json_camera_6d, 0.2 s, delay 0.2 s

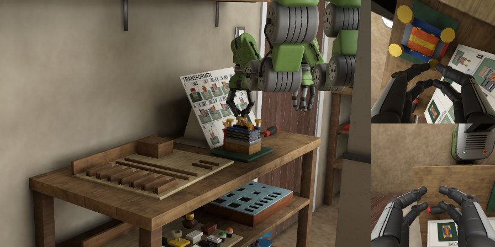R 480 -67 2136, -2 97 22, -59 17 -79, 22, tips 18 -19 147, 18 19 147, -18 19 147, -18 -19 146. L 206 -41 1970, -3 97 23, -97 -8 24, 9, tips 19 12 145, 18 -14 146, -18 -6 143, -18 6 143. Base. Camera 536, 2 -97 -22
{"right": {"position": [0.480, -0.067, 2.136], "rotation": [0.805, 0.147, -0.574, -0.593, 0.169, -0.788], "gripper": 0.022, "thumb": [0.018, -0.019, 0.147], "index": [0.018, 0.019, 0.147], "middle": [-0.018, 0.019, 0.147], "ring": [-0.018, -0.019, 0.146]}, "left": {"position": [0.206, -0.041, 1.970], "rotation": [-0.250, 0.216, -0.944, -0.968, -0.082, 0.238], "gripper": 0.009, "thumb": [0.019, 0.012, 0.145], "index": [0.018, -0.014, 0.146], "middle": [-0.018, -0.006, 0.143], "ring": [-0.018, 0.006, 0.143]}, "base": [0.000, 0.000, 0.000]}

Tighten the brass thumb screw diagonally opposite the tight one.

{"right": {"position": [0.480, -0.067, 2.136], "rotation": [0.805, 0.147, -0.574, -0.593, 0.169, -0.788], "gripper": 0.023, "thumb": [0.018, -0.020, 0.146], "index": [0.018, 0.020, 0.147], "middle": [-0.018, 0.019, 0.147], "ring": [-0.018, -0.019, 0.147]}, "left": {"position": [0.218, -0.037, 1.961], "rotation": [-0.900, 0.080, -0.429, -0.436, -0.215, 0.874], "gripper": 0.001, "thumb": [0.019, 0.003, 0.142], "index": [0.018, 0.001, 0.139], "middle": [-0.018, -0.001, 0.140], "ring": [-0.018, 0.001, 0.140]}, "base": [0.000, 0.000, 0.000]}
